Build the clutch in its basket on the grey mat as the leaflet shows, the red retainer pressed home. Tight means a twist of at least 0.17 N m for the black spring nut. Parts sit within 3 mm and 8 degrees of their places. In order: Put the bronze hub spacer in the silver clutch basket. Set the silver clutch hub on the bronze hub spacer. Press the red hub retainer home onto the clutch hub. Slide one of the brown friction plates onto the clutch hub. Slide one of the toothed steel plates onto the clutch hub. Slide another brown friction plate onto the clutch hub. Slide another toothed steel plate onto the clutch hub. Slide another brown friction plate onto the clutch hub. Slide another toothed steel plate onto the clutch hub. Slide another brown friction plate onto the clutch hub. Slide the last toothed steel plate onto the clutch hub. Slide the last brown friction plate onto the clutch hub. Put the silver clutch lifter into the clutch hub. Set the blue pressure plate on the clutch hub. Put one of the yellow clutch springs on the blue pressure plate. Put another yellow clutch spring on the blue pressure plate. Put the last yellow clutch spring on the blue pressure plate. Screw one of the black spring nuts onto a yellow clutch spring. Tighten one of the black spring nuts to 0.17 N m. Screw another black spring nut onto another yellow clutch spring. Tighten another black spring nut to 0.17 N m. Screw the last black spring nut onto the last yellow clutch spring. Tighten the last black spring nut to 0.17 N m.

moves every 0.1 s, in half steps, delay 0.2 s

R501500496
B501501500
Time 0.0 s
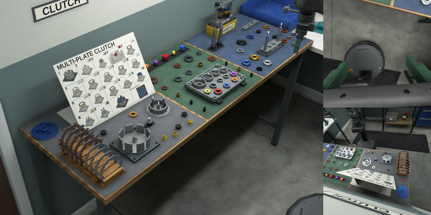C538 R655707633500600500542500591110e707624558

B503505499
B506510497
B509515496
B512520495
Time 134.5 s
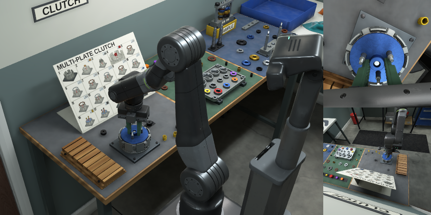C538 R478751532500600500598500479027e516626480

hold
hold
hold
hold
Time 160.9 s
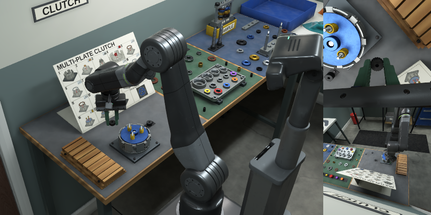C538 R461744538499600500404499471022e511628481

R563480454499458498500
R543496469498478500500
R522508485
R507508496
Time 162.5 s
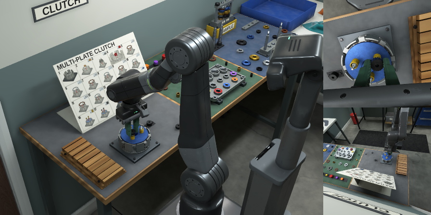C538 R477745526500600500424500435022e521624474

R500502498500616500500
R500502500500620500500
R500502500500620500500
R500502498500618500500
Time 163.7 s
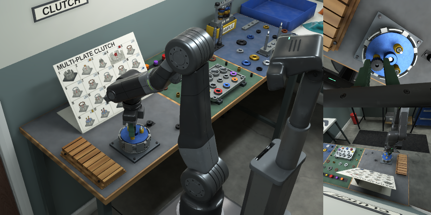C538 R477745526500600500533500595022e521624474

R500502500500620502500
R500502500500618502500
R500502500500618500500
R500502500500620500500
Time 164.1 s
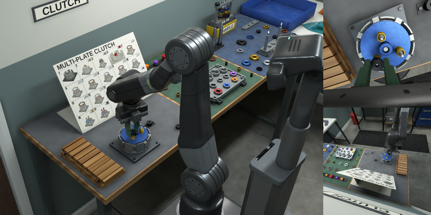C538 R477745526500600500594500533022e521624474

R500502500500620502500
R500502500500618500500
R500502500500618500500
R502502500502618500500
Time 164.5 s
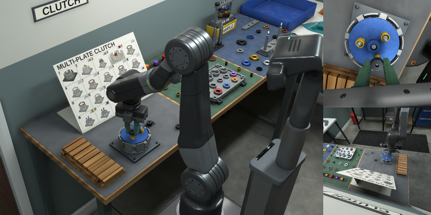C538 R477745526500600500585500447022e520624474

R502502500502620500500
R502502500500620500500
R502502500500618500500
R502502500500610500510
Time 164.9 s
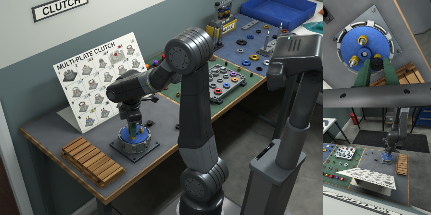C538 R477745526500600500511500401022e521624474

R502502500500570500508
hold
hold
hold
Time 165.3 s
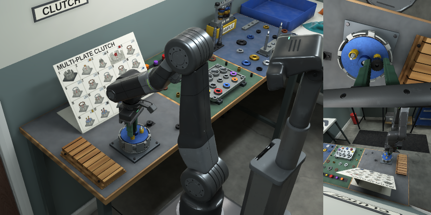C538 R477746526500600500459500409026e521624474

hold
R500500498502492500500
R500500498502452500500
R500498498500406500500
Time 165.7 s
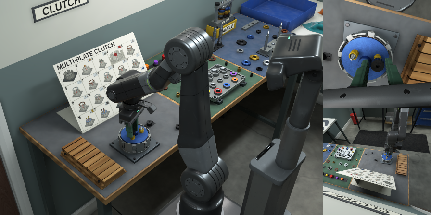C538 R477746526500600500461500408030e520624474

R500498500500386500500
R500500500500384500500
R502500499500384500500
R502500499500382500500
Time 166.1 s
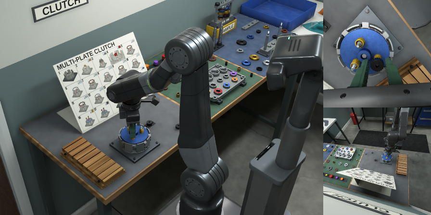C538 R477746526500600500539500408030e520624474

R500498500500382500500
R500500500500382498500
R500500500500384498500
R500500498500384500500
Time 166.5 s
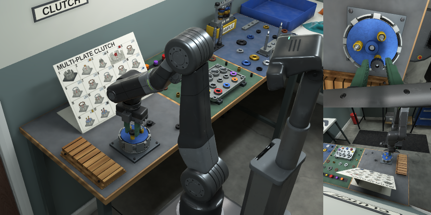C538 R477746526500600500596500473030e520624474

R502498499500382500500
R502498500500382500500
R500500500500382500500
R500500500500384500500
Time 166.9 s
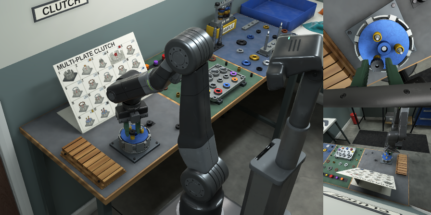C538 R477746526500600500581500559030e521624474

R500500498500384500500
R502500499500382500500
R502500499500382500500
R500498500500384500500
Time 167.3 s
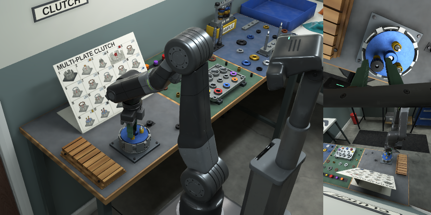C538 R477746526500600500504500600030e520624474

R500498500502384500500
R500500500502382500500
R502500499500382498500
R500500500500382498500
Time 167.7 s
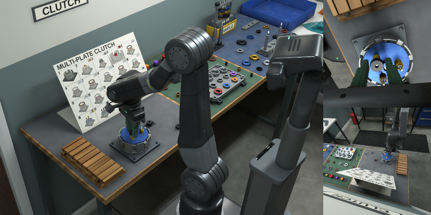C538 R477746526500600500425500566030e521624474

R500500500500382500500
R500498498500384500469
R502498499500384500500
R502500500500390500500
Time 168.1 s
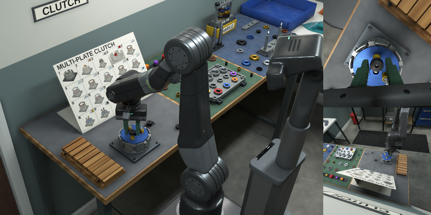C538 R477746526500600500402500482030e520624474

R500500500500432500500
hold
R500498498500496502500
hold
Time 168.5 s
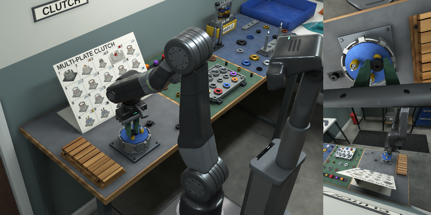C538 R477746526500600500424501435023e520624474

hold
hold
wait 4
R500498498500550500500
R500498498500600500500
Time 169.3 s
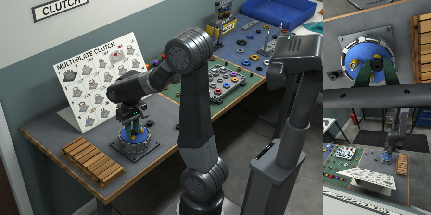C538 R477746526500600500424500435023e520624474

R500498498500616502500
R500498498500618502500
R500498498500618502500
R500498498500618500500
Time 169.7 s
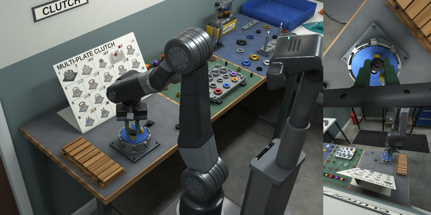C538 R477746526500600500401500511023e520624474

R500498498500616500500
R500498498500616502500
R500498498500618502500
R500498500500618500500
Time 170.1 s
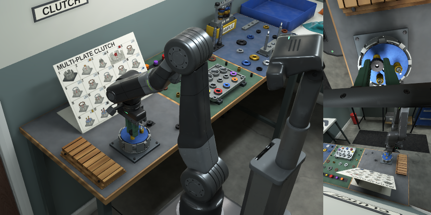C538 R477746526500600500447500585023e520624474

R500498500500618500500
R500498500502618500500
R500498500502616500500
R500498500500616500500
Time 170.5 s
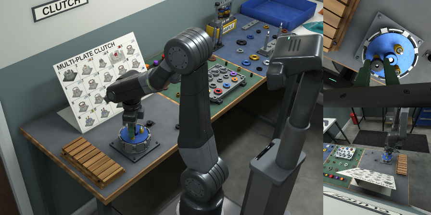C538 R477746526500600500534500594023e520624474

R500498500500618500500
R500498500502618500500
R500498500502618500500
R500498500500618500500
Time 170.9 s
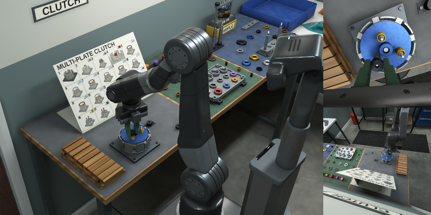C538 R477746526500600500595500532023e520624474

R500498500500616500500
R500498498502616500500
R500498498502618500500
R502498500500618500500
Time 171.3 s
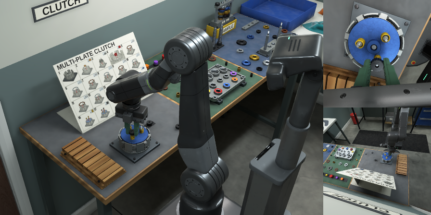C538 R477746526500600500584500446023e520624474

R502498500500618502500
R500498498500618500500
R500498498500618500500
R500498498500608500510
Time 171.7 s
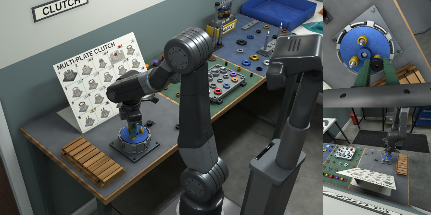C538 R477746526500600500510500400023e520624474

R500498498500566500508
R500498498500524500500
hold
hold
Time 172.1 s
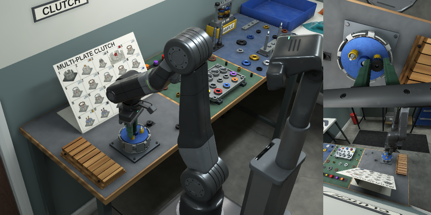C538 R477746526500600500459500409023e520624474

hold
R502498500500490500500
R502498500500450500500
R500500500500406500500
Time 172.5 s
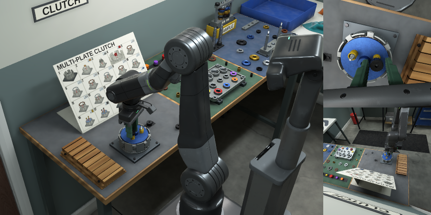C538 R477746526500600500461500408031e520624474

R500500498500386500500
R500500498500384500500
R502500500500384500500
R502500500500382500500
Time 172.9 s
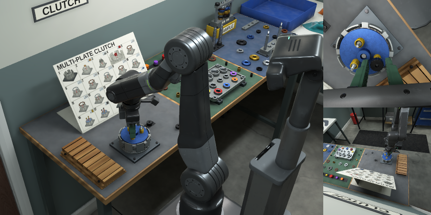C538 R477746526500600500538500408031e520624474

R500498500500382500500
R500498498500382500500
R500500498500382500500
R502500499500384500500
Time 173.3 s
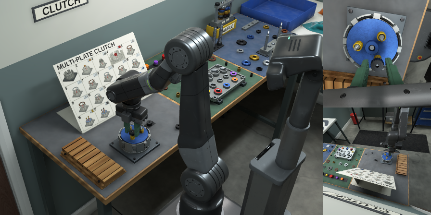C538 R477746526500600500596500473031e521624474

R502500500500384500500
R500498500500382500500
R500498500500382498500
R500500498500382498500
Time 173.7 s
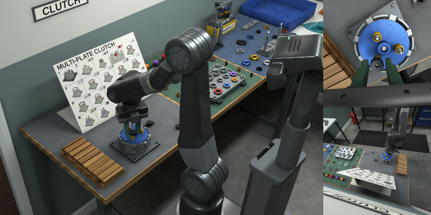C538 R477746526500600500581500559031e521624474

R500500498500384500500
R502500500500384500500
R502498500500382500500
R500500500500382500500
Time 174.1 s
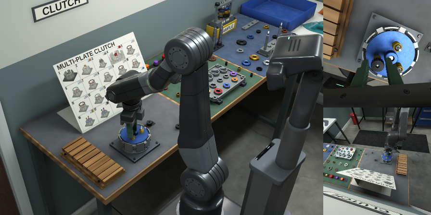C538 R477746526500600500505500600031e520624474

R500500500500384500500
R500500498500384500500
R502498499500382500500
R502498500500382500500
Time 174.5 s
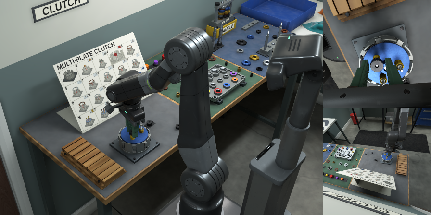C538 R477746526500600500425500566031e520624474

R500500500500382500500
R500500498500382500469
R500498498502384500500
R500498500500392500500
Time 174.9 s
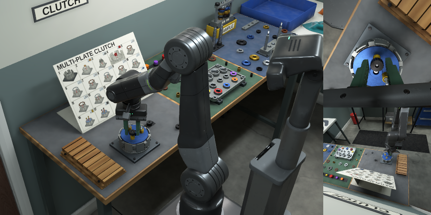C538 R477746526500600500402500481031e520624474

R502500500500432500500
hold
hold
R500500500500500500500
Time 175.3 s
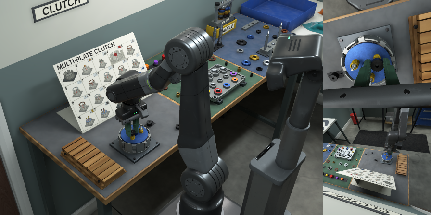C538 R477746526500600500424500435023e521624474

hold
hold
R500500500500550500500
R500500500500600500500
R500500500500616500500
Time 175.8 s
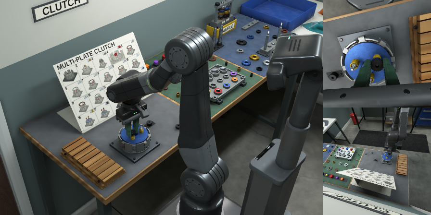C538 R477746526500600500415500447023e520624474

R500500500500616500500
R500500500500618500500
R500500500500618500500
R500500500500616500500
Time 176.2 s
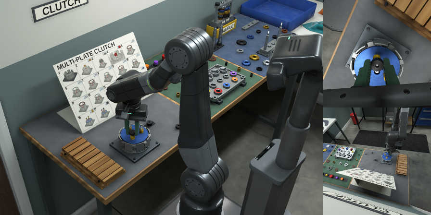C538 R477746526500600500406500533023e520624474

R500500500500616500500
R500500498500618500500
R500500498500618500500
R500500498500618500500
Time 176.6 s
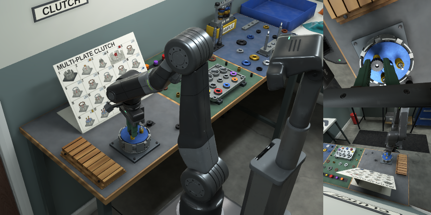C538 R477746526500600500467500594023e520624474

R500500500500618500500
R500500498500618500500
R500500498500618500500
R500500498500616500500
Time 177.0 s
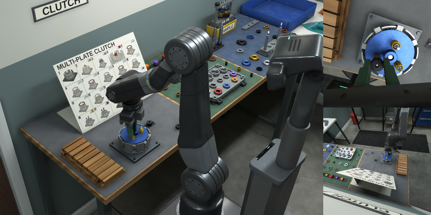C538 R477746526500600500554500584023e520624474

R502500500500616502500
R502500499500618502500
R500500498500618500500
R500500498500618500500
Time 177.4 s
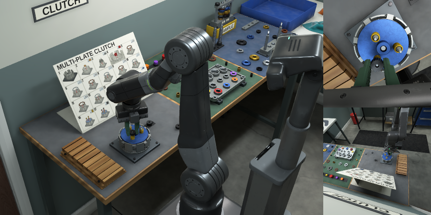C538 R477746526500600500599500510023e521624474

R500500500500618500500
R500500500500616500500
R500500498500616500500
R500500498500618500500
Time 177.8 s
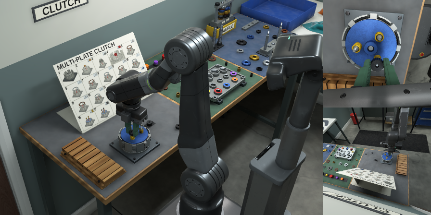C538 R477746526500600500570500429023e520624474

R500500498500618500500
R500500498500618500500
R500500500500610500510
R500500500500568500508
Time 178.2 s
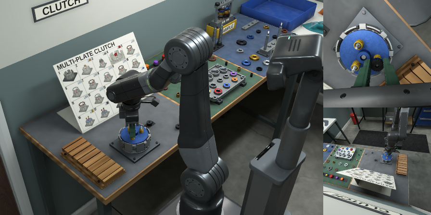C538 R477746526500600500488500401023e520624474

hold
hold
hold
hold
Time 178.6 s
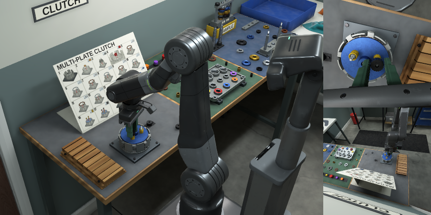C538 R477746526500600500459500409031e520624474

R502500499500492500500
R502500499500450500500
R500500498500406500500
R500498500500388500500
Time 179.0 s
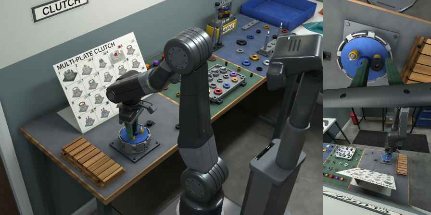C538 R477746526500600500474500403031e520624474

R500498500500384500500
R502500500500382500500
R502500499500382500500
R500500498500382500500
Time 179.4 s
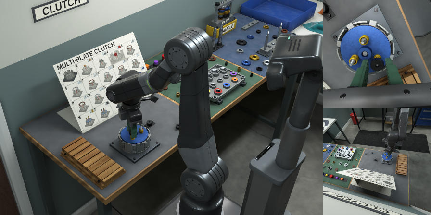C538 R477746526500600500558500419031e520624474

R500498500500382500500
R500500500500384500500
R500500498500384500500
R502500499500382500500
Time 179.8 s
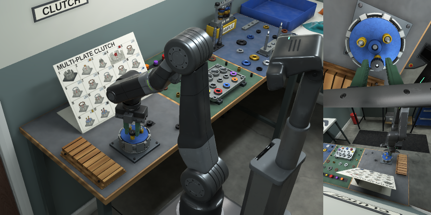C538 R477746526500600500600500495031e520624474

R502498500500382500500
R500498500500384500500
R500500500500384500500
R500500498500382498500
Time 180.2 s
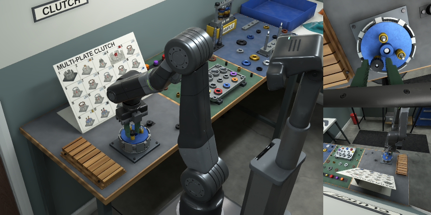C538 R477746526500600500566500575031e520624474

R500500498500382498500
R502500500500382500500
R502498500500382500500
R500498498500384500500
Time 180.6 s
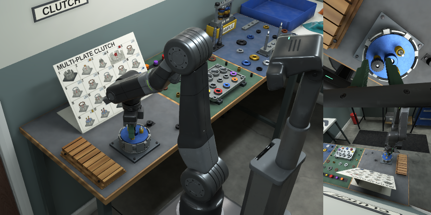C538 R477746526500600500482500598031e520624474

R500500498500384500500
R500500500500382500500
R500500500500382500500
R502498500500384500500
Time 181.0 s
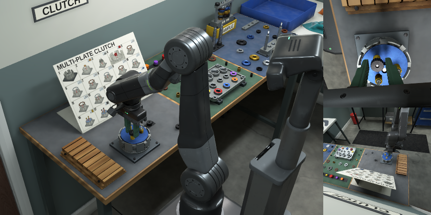C538 R477746526500600500412500547031e520624474

R502498499500384500469
R500500498500382500500
R500500500500390500500
R500500500500432500500
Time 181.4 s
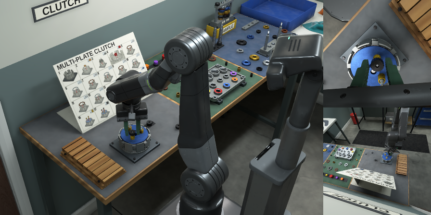C538 R477746526500600500408500460031e520624474

hold
hold
hold
R500500498500500500500
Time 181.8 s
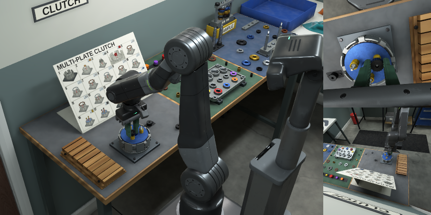C538 R477746526500600500424500435022e520624474

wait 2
R500500500500550500500
R502500500500600502500
R500500498500616502500
R500500498500616500500
R500500500500616500500
